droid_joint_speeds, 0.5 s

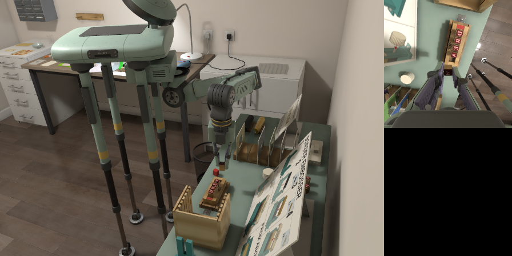R joints 18 107 77 93 -108 -102 -18, 423 -473 120, 0 0 -100, -99 12 0, 18. Torso joints 553. Base. Camera 405 -1345 760, -8 86 -50, 100 5 -6

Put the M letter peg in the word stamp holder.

[0.03, -0.08, 0.04, 0.07, 0.08, 0.04, 0.23, 0.89, -0.001, 0.000, 0.000, 0.000]
